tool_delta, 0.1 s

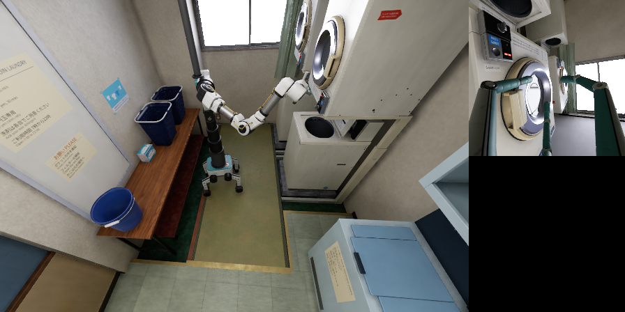R 417 523 1097, 42 25 87, -66 -57 49, 70, tips 0 -42 199, 35 21 200, -35 21 200. Base. Camera 1950, -4 73 68, 100 6 0

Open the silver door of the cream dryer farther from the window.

R458487489501489477501t500500500i500500500m500500500 B500500500
